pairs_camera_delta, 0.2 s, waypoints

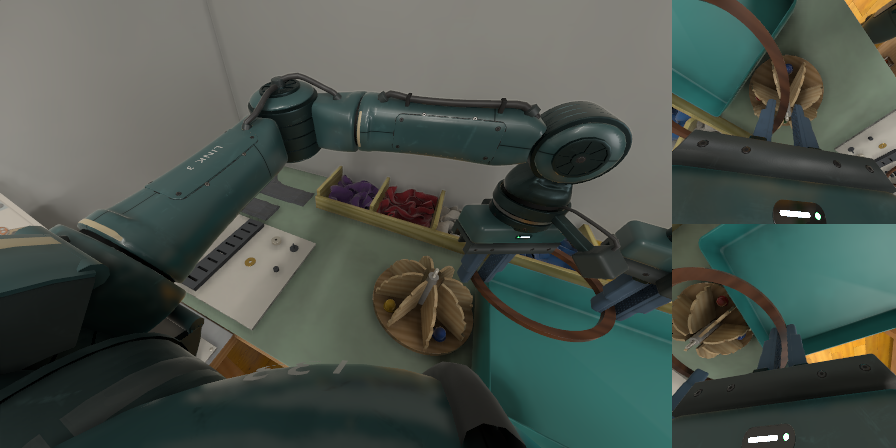R 386 115 314, 0 73 68, 81 40 -43, 10. L 220 77 353, 0 74 68, -100 1 -1, 24. Base. Head 26 43. Camera 1325, 0 -73 -68

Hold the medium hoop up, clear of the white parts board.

R: position x=+0 y=+0 z=+0 rotation rx=+0.1 ry=+0.0 rz=+0.1 grip=-10 | L: position x=+0 y=-10 z=-9 rotation rx=+0.0 ry=+0.0 rz=+0.0 | base forward=+0 left=+0 turn_left=+0.0 | head pan=-0.1 tilt=-0.2
